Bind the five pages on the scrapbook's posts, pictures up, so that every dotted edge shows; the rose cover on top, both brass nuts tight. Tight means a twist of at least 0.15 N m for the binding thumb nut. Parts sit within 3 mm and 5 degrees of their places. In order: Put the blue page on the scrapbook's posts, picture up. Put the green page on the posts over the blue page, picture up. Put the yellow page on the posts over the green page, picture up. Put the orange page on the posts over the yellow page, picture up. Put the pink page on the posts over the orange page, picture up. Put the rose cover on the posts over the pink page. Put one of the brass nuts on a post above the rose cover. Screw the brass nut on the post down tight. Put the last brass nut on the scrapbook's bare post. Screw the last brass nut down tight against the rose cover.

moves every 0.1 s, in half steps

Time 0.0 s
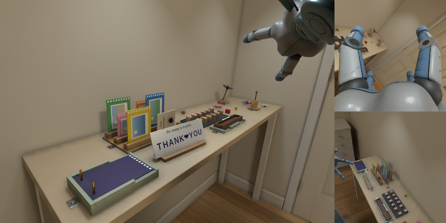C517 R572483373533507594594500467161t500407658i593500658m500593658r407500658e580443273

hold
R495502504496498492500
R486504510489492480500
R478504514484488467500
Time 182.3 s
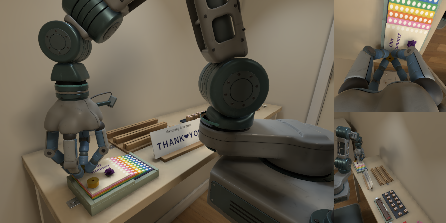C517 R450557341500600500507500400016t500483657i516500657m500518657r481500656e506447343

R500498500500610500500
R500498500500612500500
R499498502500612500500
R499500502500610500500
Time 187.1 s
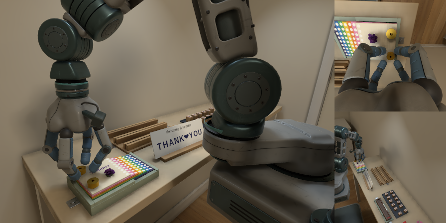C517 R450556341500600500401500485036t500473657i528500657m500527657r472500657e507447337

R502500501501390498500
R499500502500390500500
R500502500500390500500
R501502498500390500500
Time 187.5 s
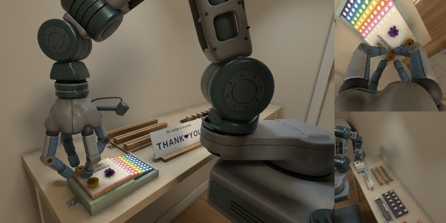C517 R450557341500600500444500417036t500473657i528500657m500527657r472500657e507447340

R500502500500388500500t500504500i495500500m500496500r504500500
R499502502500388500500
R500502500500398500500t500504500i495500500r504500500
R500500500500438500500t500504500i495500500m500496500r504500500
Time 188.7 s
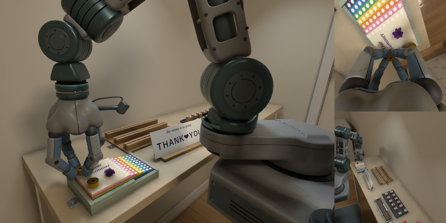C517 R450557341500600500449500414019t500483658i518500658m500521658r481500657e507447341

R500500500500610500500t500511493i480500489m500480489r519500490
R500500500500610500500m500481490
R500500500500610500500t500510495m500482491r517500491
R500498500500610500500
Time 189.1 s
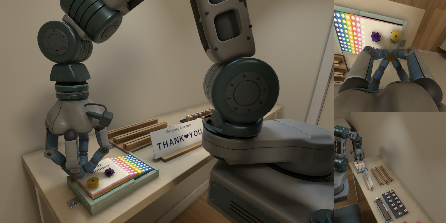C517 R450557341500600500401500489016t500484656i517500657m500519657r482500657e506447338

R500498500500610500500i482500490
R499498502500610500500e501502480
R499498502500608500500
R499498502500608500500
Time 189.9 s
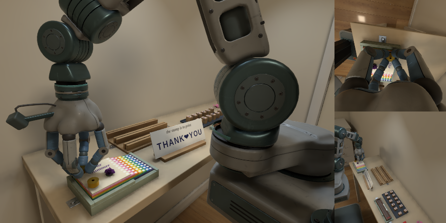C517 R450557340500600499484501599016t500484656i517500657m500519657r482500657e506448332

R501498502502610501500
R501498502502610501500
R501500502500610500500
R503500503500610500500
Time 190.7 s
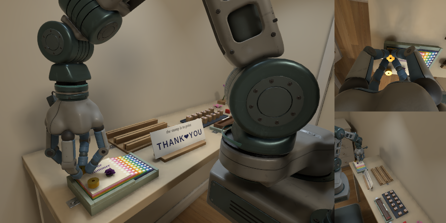C517 R450557341499600500600501507017t500484657i517500657m500519657r482500657e507449328

hold
R504500501500504500500
R504500501500502500500
hold
R500500500500500500500
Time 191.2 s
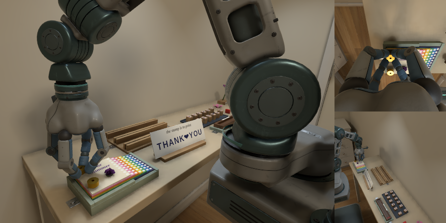C517 R450557341499600500600500502017t500484657i517500657m500519657r482500657e507449328

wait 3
Rt500508496i484500492m501484492r515500492
Rt500503498i493500497m500493497r506500497
Rt500499500i501500500m500501500r499500500
Rt500497500i503500500m500503500r497500500
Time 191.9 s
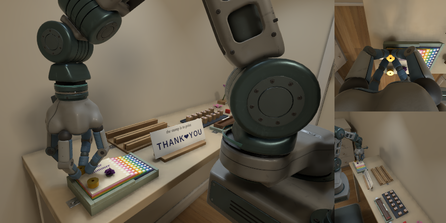C517 R450557341499600500600501503019t500483657i518500658m500520657r480500657e507450328

Rt500496500i505500500m500505500r496500500
Rt500491500i510500499m500508499r492500499
Ri508500500m500506500r494500500
Ri505500500m500503500
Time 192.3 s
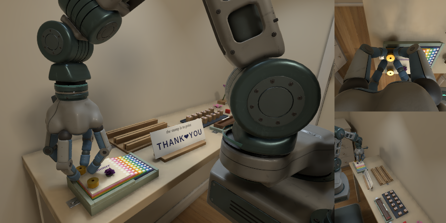C517 R450557341499600500600501502034t500475657i526500657m500527657r474500657e507449328

R502500501500498500500
R502498501500472500500
R502498501501438498500
R502498501501418498500
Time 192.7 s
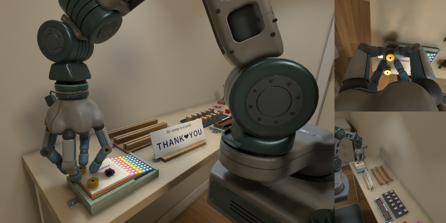C517 R450557341500600500597500524036t500473657i527500657m500528657r473500657e507449328

R502498501500412500500
R502500501499410502500
R500502500500414500500
R500502500500442500500
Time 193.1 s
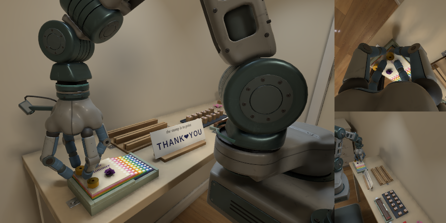C517 R450557341500600500562500578036t500473657i527500657m500528657r473500657e507448330

R500500500500476500500
hold
Rt500502500i497500500m500497500r503500500
Rt500504500i495500500m500496500r504500500
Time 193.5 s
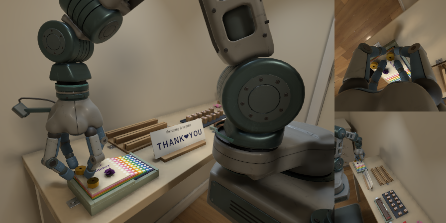C517 R450557341500600500554500584035t500473657i527500657m500527657r473500657e507448330

Rm500496500r504500500
Rt500504500i495500500m500496500r504500500
Rt500504500i495500500m500496500r504500500
Ri495500500m500496500r504500500
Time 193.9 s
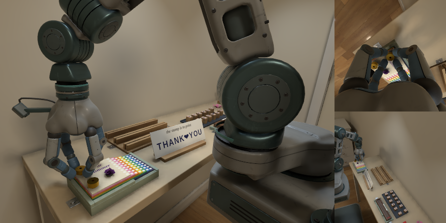C517 R450557341500600500554500584026t500478657i521500657m500523657r478500657e507448330

Rt500504500i495500500m500496500r504500500
Rt500504500i500500499m500496500r504500500
Ri500500499m500496500r504500500
Rt500498500m500498500r499500500
Rt500503498i491500497m500494497r506500497
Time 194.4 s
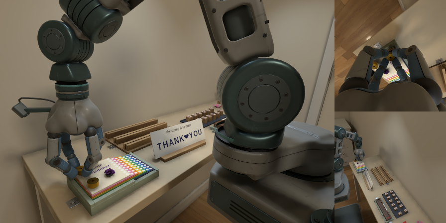C517 R450557341500600500554500584019t500481658i520500657m500519658r482500658e507448330

Rt500508496i485500494m500489494r511500494
R500500500500502500500t500509496i485500494m500488494r513500494
R500500500500528500500i487500494
R500498500500560500500
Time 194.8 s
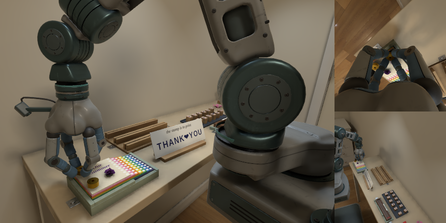C517 R450557341500600500565500576017t500482657i518500657m500518657r482500657e507448330

R500498500500580500500i486500494m500488494r513500494
R502500501500588500500t500509496i484500492m500486492r515500492
R502500501500588500500t500510495i482500491m500484491r517500491
R502500501500586500500t500511495i481500490m500482491
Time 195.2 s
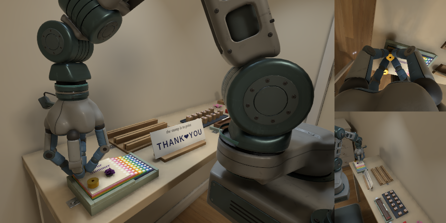C517 R450557341500600500597500523017t500482657i518500658m500517656r482500657e507449329

R500500500500560500500m500484492
R500498500500526500500
hold
hold
Rt500506497i489500495m500490495r510500495
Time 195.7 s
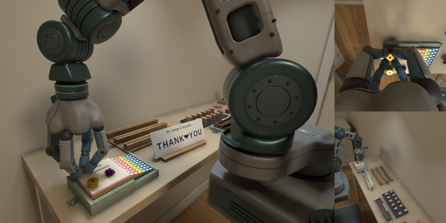C517 R450557341500600500600500505018t500481657i518500658m500518657r482500657e507449328

Rt500501499i498500499m500498499r502500499
Rt500498500i502500500m500502500r498500500
Rt500496500i504500500m500504500r496500500
Rt500492500i509500500m500508500r492500500
Rt500492500i509500499m500508500r492500500
Rt500495501i506500500
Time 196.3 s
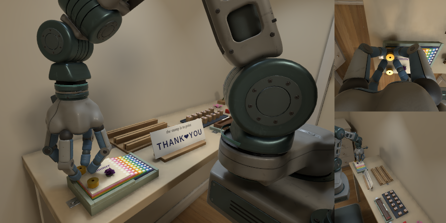C517 R450557341500600500600500505033t500473657i527500657m500525657r474500657e507449328

hold
R500500500500484500500
R499500502500444500500
R501498502500408500500
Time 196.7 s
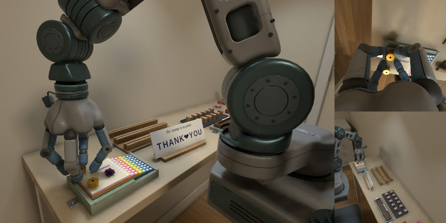C517 R450557341500600500595500531036t500472658i528500658m500527657r472500657e507449329

R501498502500394500500
R500500500500392500500e498498506
R498502499500392500500
R500502500500408500500
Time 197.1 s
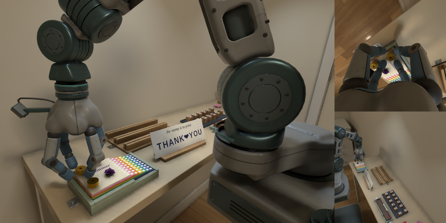C517 R450557341500600500545500589036t500472658i528500658m500527657r472500657e507448330

R499500502500448500500
hold
hold
Rt500505500i494500500m500496501r504500501
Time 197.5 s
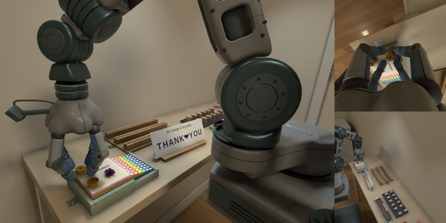C517 R450557341500600500531500595036t500473658i528500658m500527657r472500657e507448331

R502500501
Rt500505500i494500500m500496500r505500500
Rt500506500i494500500m500495500r506500500
R500500500t500505500i494500500m500494500r506500500
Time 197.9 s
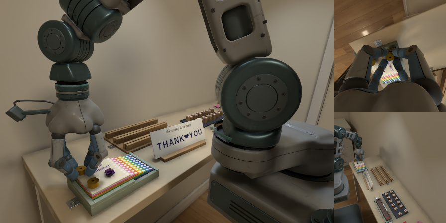C517 R450557341500600500532500595024t500479658i521500658m500522658r478500658e507448331

Rt500506500i494500500r506500500
Rt500500499i499500500m500495500r506500500
Rt500503498i495500498m500497498r504500498
Rt500508496i488500494m500490495r511500494
Rt500511495i484500492m500487493r514500492
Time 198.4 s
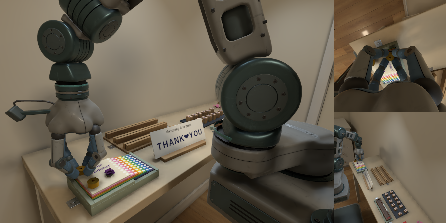C517 R450557341500600500532500595019t500481657i519500658m500519657r481500658e507448331

R500500500500516500500
R500500500498556499500t500509496
R500500500500590500500
R502498501500604500500t500509496i485500492m500487493
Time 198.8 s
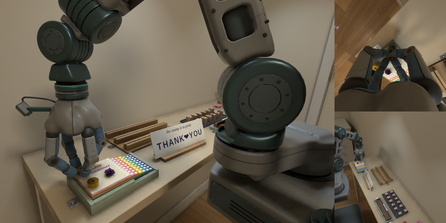C517 R450557341500600500571500571017t500483657i518500658m500518657r482500657e507448330

R502498501500608500500t500508496i487500493m500488494
R502500501500610500500t500509496i484500492m500486493r514500493
R501500502500594500500t500510495i482500491m500484492r516500492
R501500502500552500500t500512494i479500489m500482491r517500491
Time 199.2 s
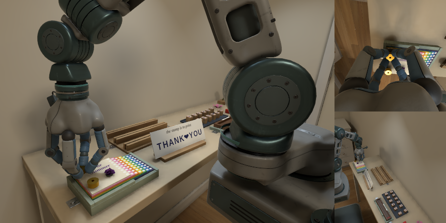C517 R450557341500600500600500508016t500482657i517500657m500517657r482500657e507449329

Rt500511495i483500491m500485492r516500492
R500498500i483500491r517500491
Rt500512495i482500490m500484492
Rt500507497i489500494m500490495r511500495
Rt500501499i498500499m500498499r502500499
R500500500500502500500t500498500i502500500m500502500r498500500
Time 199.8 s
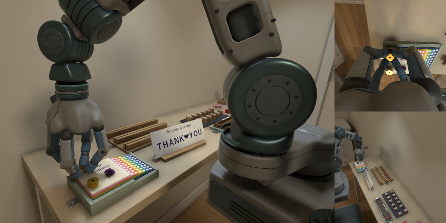C517 R450557341500600500600500506018t500481657i518500658m500518657r481500658e507449328

Rt500496500i504500500m500504500r496500500
Rt500492500i509500500m500508500r492500500
Rt500492500i509500500m500509500r491500500
Rt500495500i506500500m500506500r494500500
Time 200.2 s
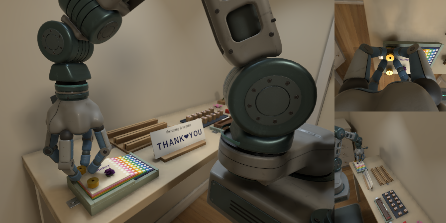C517 R450557341500600500600500505034t500473657i526500658m500526657r474500658e507449328

hold
R500498500500484500500
R502498501500446500500
R501498502500414500500
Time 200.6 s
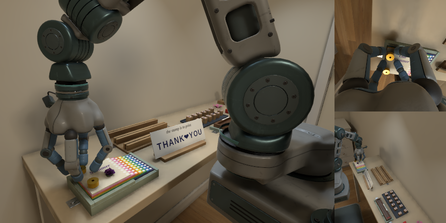C517 R450557341500600500595500531036t500473657i528500658m500527657r472500658e507449329

R499496502500402500500
R500498500500400500500e501498502
R500498500500398500500
R500498500500398500500
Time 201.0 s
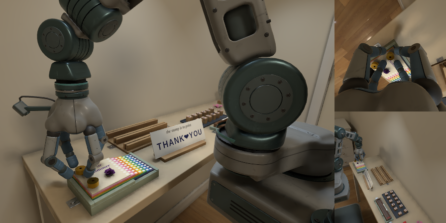C517 R450557341500600500548500588036t500473657i528500658m500527657r472500658e507448330

R500500500500398500500
R500502500500398500500
R500502500500398500500
R499502502500398500500
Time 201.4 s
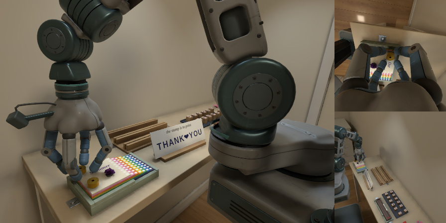C517 R450557341500600500475500597036t500473657i528500658m500527657r472500658e507448333

R500502500500398500500
R500502500500414500500
R500500500498452499500
hold
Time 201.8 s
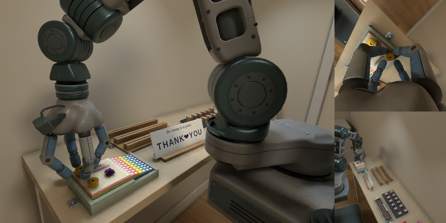C517 R450557341500600500432500573036t500473657i528500658m500527657r472500658e507447335

hold
Rt500505500i494500500m500496500r505500500
hold
Rt500505500m500496500r505500500
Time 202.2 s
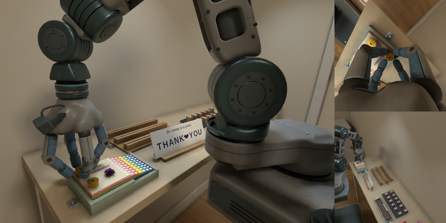C517 R450557341500600499432500573029t500477657i523500658m500524657r476500658e506447335

Rt500505500i494500500m500496500r505500500
Rt500505500i494500500m500496500r505500500
Rt500505500i494500500m500496500r505500500
Rt500501500i494500500m500496501r505500500
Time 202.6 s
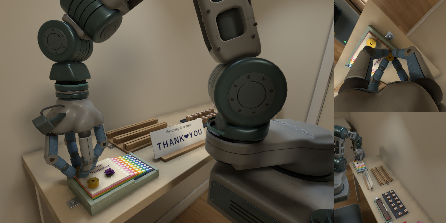C517 R450557341500600499432500573020t500481658i518500658m500520657r481500658e506447335

Rt500499500i499500499m500496500r501500500
Ri500500499m500495500
Rt500505498i492500496m500495498r507500497
Rt500510496i484500493m500489494r514500493
Rt500514494i478500489m500483490r520500490
R502500501500514500500m500482490r520500490
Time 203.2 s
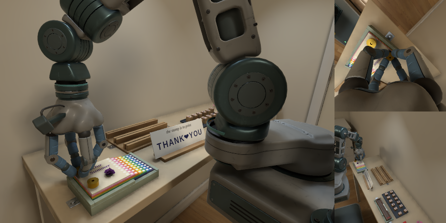C517 R450557341500600499432500573016t500482657i517500658m500518657r482500658e506447335

R502500501500552500500t500512494
R502500501500586500500r519500490
R500500500500600500500m500483491
R500500500500492500500
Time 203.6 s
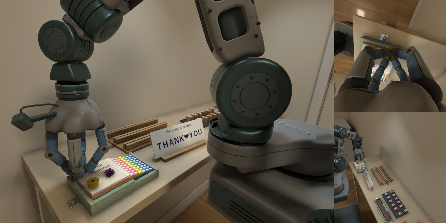C517 R450557341500600499477501597017t500483657i517500658m500518657r482500658e507448333

hold
hold
hold
hold
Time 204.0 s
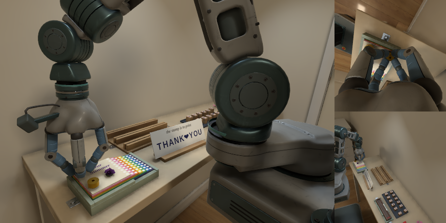C517 R450557340500600499457500590016t500483657i517500658m500518657r482500658e507447334

R500500500500510500500
R500500500500518500500
R500500500500522500500
R500500500500524500500t500508496i484501492m500488494r514501493
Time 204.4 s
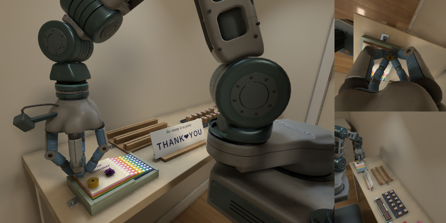C517 R450557341500600499467500594016t500483657i517500658m500518657r482500658e507447334

R500500500500524500500t500509496i482501491m500486493r515501492
R500500500500524500500t500510495i480501490m500484492r517501491
R500500500500518500500t500512494i479501488m500482490r520501489
R500500500500492500500i478502488m500483490r520502489
